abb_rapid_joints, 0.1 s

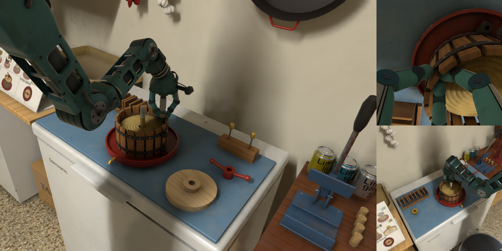R joints 0 19 92 -21 -77 -149, 541 -37 116, -1 0 -100, -84 54 1, 8, tips 0 -19 152, 8 4 152, -8 5 151. Torso joints 811. Base. Camera -188 -418 611, 78 30 -54, 41 -91 8
MoveAbsJ [-0.1,19.2,91.9,-20.7,-77.1,-149.1], vmax, fine, tool0;
g_MoveTo 7.7;
Set_thumb [0.0,-18.7,151.5];
Set_index [7.5,4.3,151.7];
Set_middle [-7.9,4.5,151.5];
Set_torso [811.3];
Set_base [0.0,0.0,0.0];

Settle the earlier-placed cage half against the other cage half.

g_MoveTo 21.6;
Set_thumb [0.0,-26.7,151.5];
Set_index [17.5,10.4,151.7];
Set_middle [-17.9,10.5,151.5];
Set_base [-0.1,0.0,0.0];
